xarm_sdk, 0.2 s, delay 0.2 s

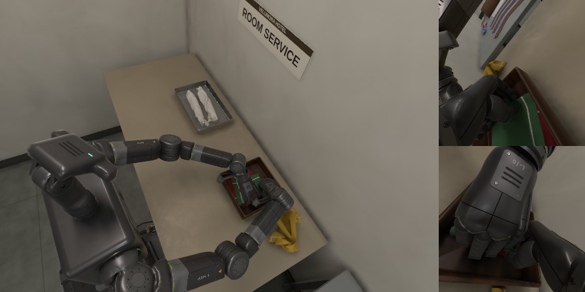R 638 -142 849, 10 -2 -100, 35 94 2, 11, tips 15 34 124, 21 60 125, 4 61 125, -13 61 122, -27 63 109. L 552 -122 848, 19 -2 -98, 11 99 0, 11, tips 15 -35 124, 21 -60 125, 4 -61 125, -13 -61 122, -27 -63 109. Base. Camera 152 -336 1875, 37 43 -82, 83 -55 8
right.set_servo_cartesian([637.9, -142.3, 849.2, 179.0, 5.6, 159.7])
right.set_gripper_position(98)
right.move_thumb(15.0, 34.4, 124.1)
right.move_index(21.1, 60.3, 125.2)
right.move_middle(4.0, 60.6, 125.3)
right.move_ring(-12.9, 61.2, 121.6)
right.move_little(-27.5, 62.9, 109.2)
left.set_servo_cartesian([551.5, -122.4, 848.4, 179.9, 10.7, 173.8])
left.set_gripper_position(96)
left.move_thumb(15.1, -34.7, 123.6)
left.move_index(20.8, -60.3, 125.0)
left.move_middle(4.0, -60.8, 124.7)
left.move_ring(-12.8, -60.9, 121.7)
left.move_little(-27.4, -62.8, 109.2)
base.move(0.0, 0.0, 0.0)

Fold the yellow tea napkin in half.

right.set_servo_cartesian([637.6, -148.3, 862.0, 179.1, 5.6, 159.7])
right.set_gripper_position(226)
right.move_thumb(14.9, 26.6, 124.4)
right.move_index(21.0, 67.4, 125.5)
right.move_middle(4.0, 67.2, 125.3)
right.move_ring(-12.9, 68.0, 121.6)
right.move_little(-27.5, 69.6, 109.2)
left.set_servo_cartesian([551.6, -127.3, 862.1, 180.0, 10.8, 173.9])
left.set_gripper_position(236)
left.move_thumb(14.7, -25.8, 124.1)
left.move_index(20.9, -67.1, 125.1)
left.move_middle(4.0, -67.4, 125.0)
left.move_ring(-12.8, -67.5, 121.7)
left.move_little(-27.6, -70.0, 109.4)
base.move(-0.1, -0.1, 0.0)
